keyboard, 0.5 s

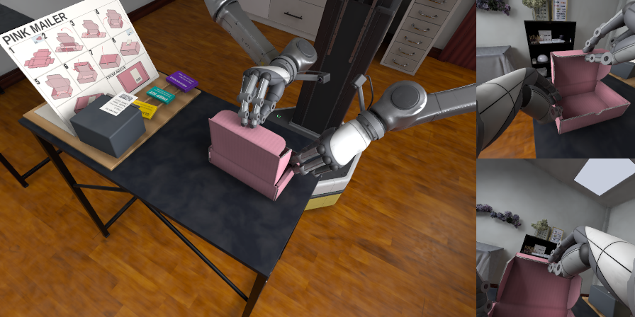R 56 402 423, -32 55 -77, -53 -78 -33, 6, tips 17 41 135, 25 58 136, 9 67 137, -11 46 60. L 169 497 410, -56 80 22, 53 14 83, 11, tips 17 -41 132, 25 -68 136, 7 -68 135, -11 -44 70. Base. Camera 1308, 5 78 63, 100 -7 0

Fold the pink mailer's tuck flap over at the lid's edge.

R> a6 f20 s9 i6 q3 l4 z8 thumb -2 -7 0 index 1 9 1 middle -1 4 0 ring 0 -1 4 L> z7
